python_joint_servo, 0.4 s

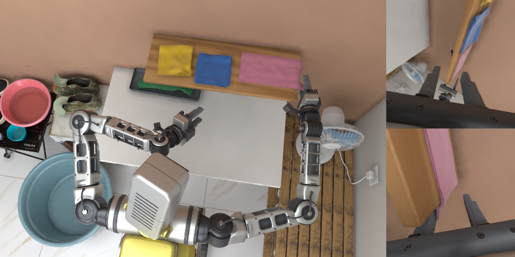R joints 70 71 -55 78 -93 26 -97, 644 -468 1122, 97 13 -20, 20 3 98, 47. L joints 106 17 -77 119 49 -77 -1, 432 -92 1165, 76 -49 -42, 47 -3 88, 39. Torso joints 372. Base. Camera -19 -168 2320, 32 7 -94, 16 -99 -2
right.servo_j([1.218, 1.231, -0.953, 1.366, -1.616, 0.460, -1.700])
right.gripper.move(0.047)
left.servo_j([1.847, 0.298, -1.351, 2.073, 0.859, -1.344, -0.022])
left.gripper.move(0.039)
torso.move(0.372)
base.move(0.000, 0.000, 0.000)

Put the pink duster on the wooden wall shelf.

right.servo_j([1.229, 1.169, -0.942, 1.281, -1.568, 0.473, -1.794])
